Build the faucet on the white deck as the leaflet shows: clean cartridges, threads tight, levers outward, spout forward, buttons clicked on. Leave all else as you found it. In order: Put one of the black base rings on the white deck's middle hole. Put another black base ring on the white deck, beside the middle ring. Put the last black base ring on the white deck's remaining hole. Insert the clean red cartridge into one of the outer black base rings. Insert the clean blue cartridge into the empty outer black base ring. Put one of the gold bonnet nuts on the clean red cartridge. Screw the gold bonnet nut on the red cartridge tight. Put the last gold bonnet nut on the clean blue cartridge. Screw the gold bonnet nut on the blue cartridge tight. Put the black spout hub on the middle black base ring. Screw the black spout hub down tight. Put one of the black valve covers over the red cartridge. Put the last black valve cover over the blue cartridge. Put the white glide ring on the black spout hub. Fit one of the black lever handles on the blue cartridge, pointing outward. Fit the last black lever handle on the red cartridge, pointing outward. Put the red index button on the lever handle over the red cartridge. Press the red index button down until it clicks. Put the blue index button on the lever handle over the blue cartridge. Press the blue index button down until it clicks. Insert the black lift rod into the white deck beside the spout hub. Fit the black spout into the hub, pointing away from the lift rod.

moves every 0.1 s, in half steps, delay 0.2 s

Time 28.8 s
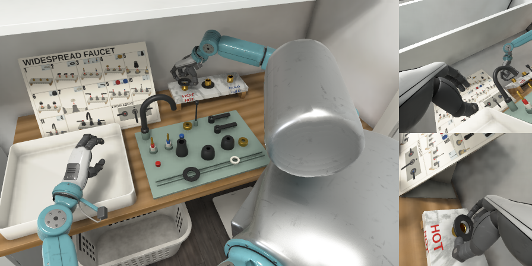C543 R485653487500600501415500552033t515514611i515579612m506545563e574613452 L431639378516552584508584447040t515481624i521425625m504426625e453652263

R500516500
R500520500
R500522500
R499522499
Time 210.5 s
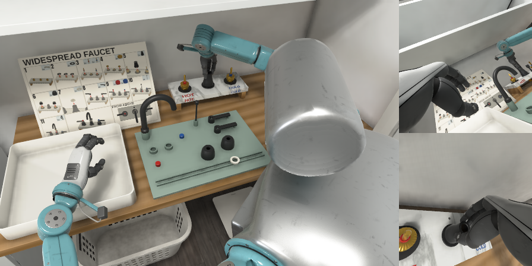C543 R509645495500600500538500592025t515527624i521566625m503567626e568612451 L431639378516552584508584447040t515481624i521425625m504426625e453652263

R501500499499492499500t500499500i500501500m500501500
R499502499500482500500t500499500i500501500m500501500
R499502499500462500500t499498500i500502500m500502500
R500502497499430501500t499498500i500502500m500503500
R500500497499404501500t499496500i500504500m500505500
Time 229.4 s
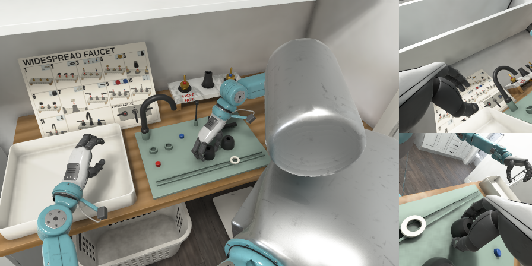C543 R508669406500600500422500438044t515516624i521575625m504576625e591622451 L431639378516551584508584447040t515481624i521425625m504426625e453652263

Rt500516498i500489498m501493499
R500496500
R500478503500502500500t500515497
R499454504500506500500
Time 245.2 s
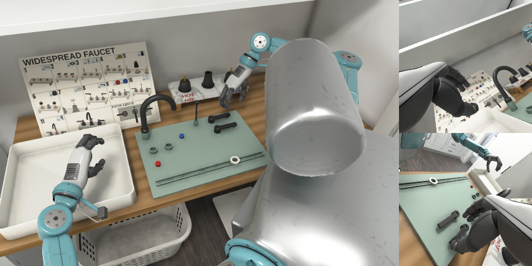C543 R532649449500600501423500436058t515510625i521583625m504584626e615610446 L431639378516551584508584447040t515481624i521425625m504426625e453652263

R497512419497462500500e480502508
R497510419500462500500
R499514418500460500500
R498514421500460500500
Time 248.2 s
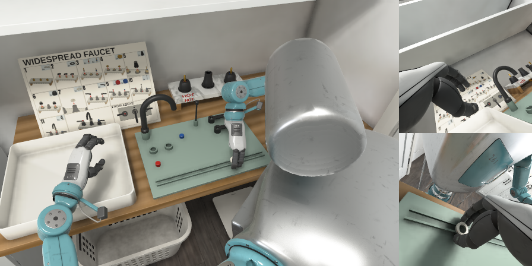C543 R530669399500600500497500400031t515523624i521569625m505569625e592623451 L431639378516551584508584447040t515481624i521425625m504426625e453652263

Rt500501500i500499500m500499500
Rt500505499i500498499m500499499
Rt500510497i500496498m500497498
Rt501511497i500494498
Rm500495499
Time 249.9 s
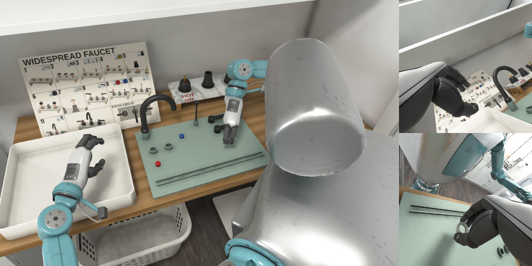C543 R527657417500600499466500406025t516526624i521567625m504566625e600617450 L431639378516551584508584447040t515481624i521425625m504426625e453652263

R483474575500540500500e514482497
R483476575500540500500
R483476575500538500500
R482476576501538499500
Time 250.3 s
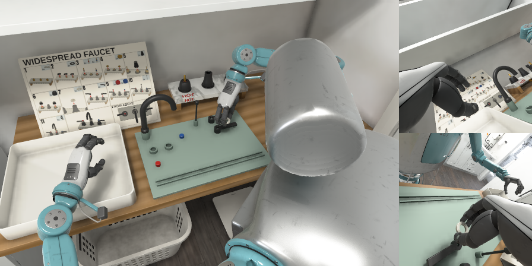C543 R523652432500600499440499420025t516526624i521567625m504566625e604614450 L431639378516551584508584447040t515481624i521425625m504426625e453652263

R482476576503540500500
R483478575501540501500
R485478576500540500500
R483478575500540500500
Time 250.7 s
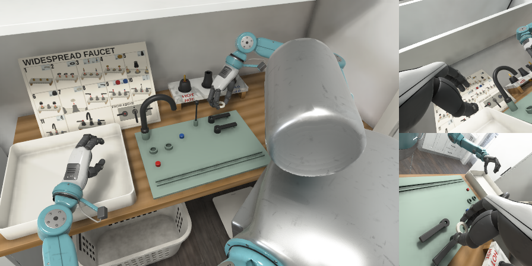C543 R519647448500600500420500441025t516526624i521567625m504566625e604612450 L431639378516551584508584447040t515481624i521425625m504426625e453652263

R482480576503540500500t499509498
R482480576503538500500
R483482575500538500500
R483482575500540500500
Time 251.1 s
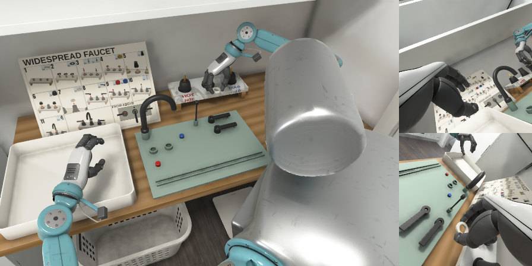C543 R516642465500600500406500466025t515526624i521566625m504566625e602612450 L431639378516551584508584447040t515481624i521425625m504426625e453652263

R483486578503540500500
R482488576503540500500
R483494572500538500500e473488504
R485500568500534500500e470490504
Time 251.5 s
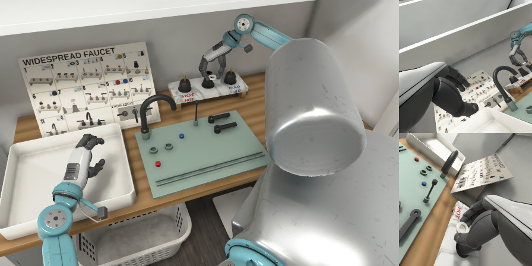C543 R512639481500600500400500494025t515526624i521566625m504566625e596611452 L431639378516552584508584447040t515481624i521425625m504426625e453652263

R489508552503526500500
R492518532503518500500
R497514514503510500500
R499506504
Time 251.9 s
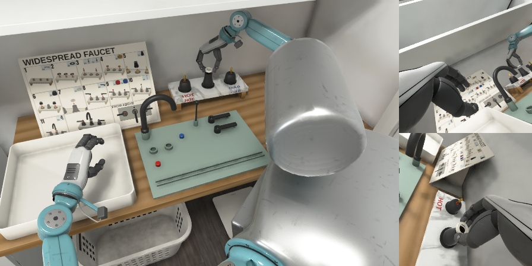C543 R509639493500600499401500517025t515526624i521566625m504566625e590610453 L431639378516552584508584447040t515481624i521425625m504426625e453652263

hold
R500502500500500500500
hold
hold
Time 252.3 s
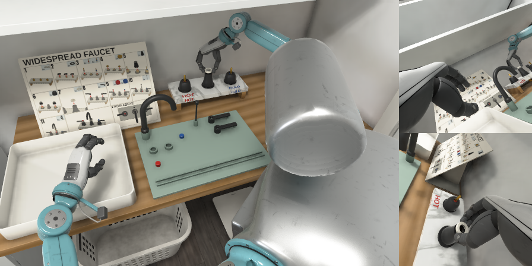C543 R509641494500600500402500520025t515526624i521566625m504566625e590610453 L431639378516551584508584447040t515481624i521425625m504426625e453652263

R499502499503500500500
R500502497506500500500
R501504499506500500500
R501506501
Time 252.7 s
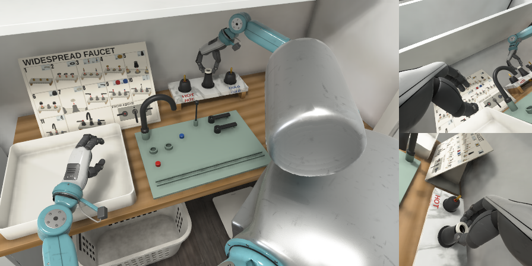C543 R509641494500600501402500520025t515526624i521566625m504566625e590611453 L431639378516551584508584447040t515481624i521425625m504426625e453652263

R500510500
hold
R500502500
hold
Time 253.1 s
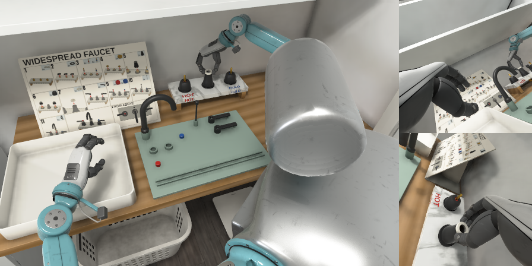C543 R509643494500600503402499520025t515526624i521566625m504566625e591611452 L431639378516551584508584447040t515481624i521425625m504426625e453652263

hold
R500502500500498500500t499507499i500496499m500497499
Rt500502500i500499500m500499500
Rt500499500i500501500m500501500
R500498500i500502500m500501500
R500482500t500499500i500502500m500502500
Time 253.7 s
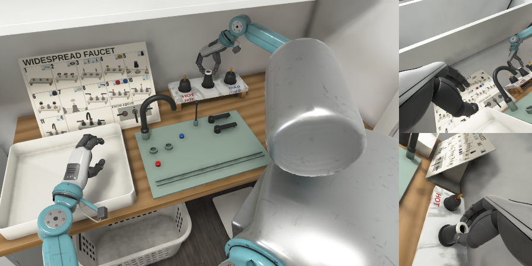C543 R509643494500600503402499519026t515525624i521566625m504566625e591611452 L431639377516551584508584447040t515481624i521425625m504426625e453652263

R500466500500502500500t500498500i500502500m500503500
R500464497t500495500i500505500m500507500
R500472492500504500500
R500490477500508500500m500503500
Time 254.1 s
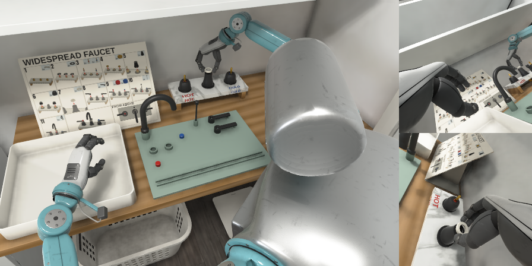C543 R509639494500600503402499519030t515524624i521569625m504569626e590610453 L431639378516552584508584447040t515481624i521425625m504426625e453652263

R502506459500514500500i500502500
R504524438499520501500
R506536422497526500500
R506546414497528500500
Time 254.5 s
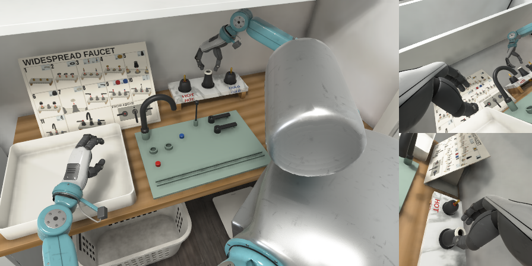C543 R509637490500600503403499525039t515520624i521574625m504574626e593609452 L431639378516551584508584447040t515481624i521425625m504426625e453652263

R506550411497530500500
R506552411497530500500
R506554411496530501500
R504552418496528501500
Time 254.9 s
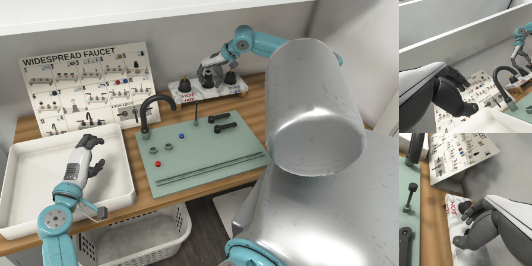C543 R510644475501600503409499541040t515519624i521574625m504574626e603611450 L431639378516551584508584447040t515481624i521425625m504426625e453652263

R503548428497526500500
R502542448497520500500
R501534466499514501500e491504503
R502520484
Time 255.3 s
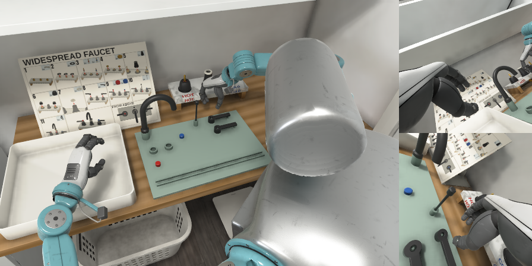C543 R512656455501600501421500561040t515519624i521574625m504574626e603614450 L431639378516551584508584447040t515481624i521425625m504426625e453652263

R500506494
hold
hold
R500518500t500502500i500498500m500498500
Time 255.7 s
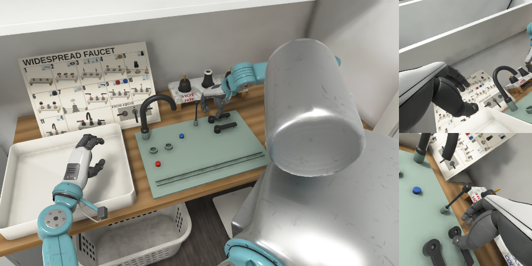C543 R512661450500600500425500566040t515519624i521574625m504574626e602614450 L431638378516551584508584447040t515481624i521425625m504426625e453652263

R500536500t501505499m500498499
R501540501t500502500m500499500
R499532501
R500518500
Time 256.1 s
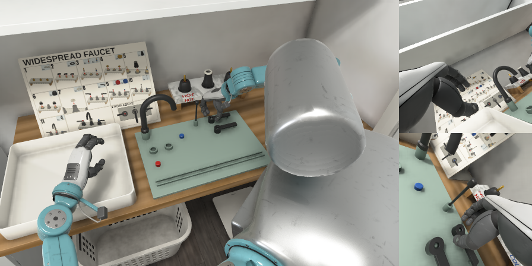C543 R512666450500600500425500566035t515522624i521573625m504572625e602615450 L431639378516552584508584447040t515481624i521425625m504426625e453652263

Rt500499500
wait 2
Rt500504500i500496500m500494500
hold
Rt500504500i500496500m500494500
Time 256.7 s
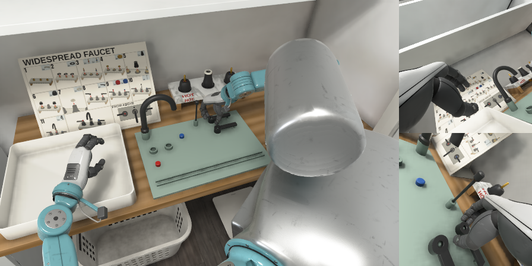C543 R512669450500600500425500566036t515521624i521572625m504573626e602617450 L431639378516551584508584447040t515481624i521425625m504426625e453652263

Rt500504500i500496500m500494500
Rt500504500i500496500m500494500
Rt500504500i500496500m500494499
Rt500499500i500496500m500499499
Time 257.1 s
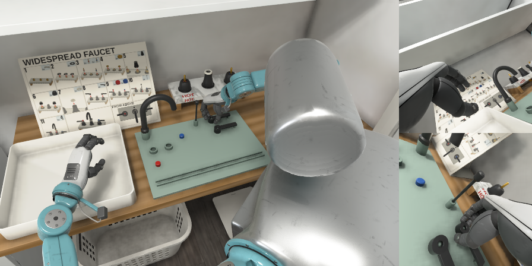C543 R512669450500600500425500566025t515526624i521567625m504565626e602617450 L431639378516551584508584447040t515481624i521425625m504426625e453652263

Ri500496500
Rt500506499i500498500m501496499
Rt501517496i500492497m501493498
Rt502520494i499489496m501492497
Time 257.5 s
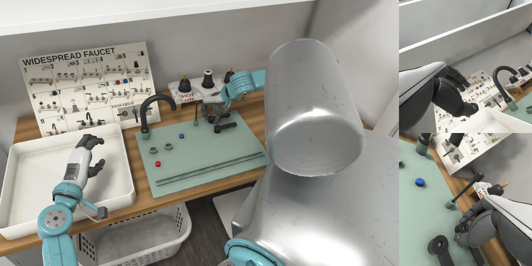C543 R512669451500600500425500566023t515526624i521564626m504564626e602617450 L431639378516551584508584447040t515481624i521425625m504426625e453652263

Rm500492497
R500496500m500491497
R500480500
R500458503i500489496
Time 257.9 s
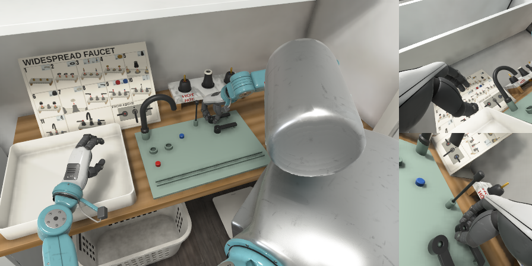C543 R512669451500600500425500566019t515529624i521563625m504563626e602617450 L431639378516551584508584447040t515481624i521425625m504426625e453652263

R504436513500502500500
R511422526t501519494i500488496m501491496
R519422548t501522493i499487496m501490496
R527430568t502524492i499486495m501489495
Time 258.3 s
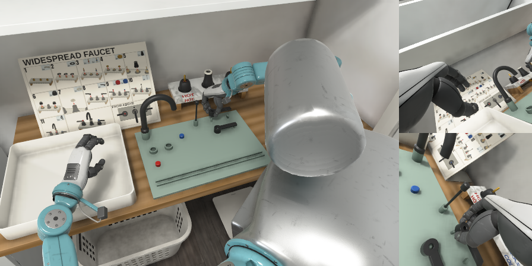C543 R512659452500600500425500567019t515529624i521562625m504562626e603615450 L431639378516551584508584447040t515481624i521425625m504426625e453652263

R534442581t502526491i499485495
R537452587500502500500
R537460590
R537466593
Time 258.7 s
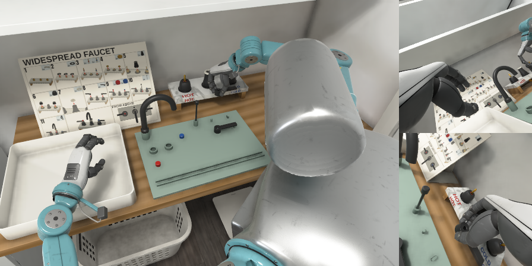C543 R518645467500600500425500567018t515529624i522562625m504562626e608610449 L431639378516551584508584447040t515481624i521425625m504426625e453652263

R538472594
R539478595501502499500
R538484588
R533490577
